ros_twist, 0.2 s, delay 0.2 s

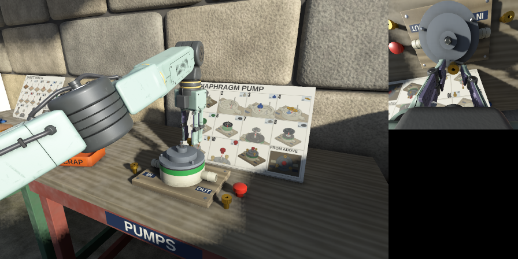R 883 -108 125, 0 0 -100, 11 99 0, 33. Base. Camera 322 -442 372, 82 47 -33, 49 -87 -1

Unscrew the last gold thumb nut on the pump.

twist: {linear: {x: 0.000, y: -0.001, z: 0.002}, angular: {x: 0.00, y: 0.00, z: -2.24}}
gripper: {position: 0.033}
cmd_vel: {linear: {x: 0.000, y: 0.000}, angular: {z: 0.00}}
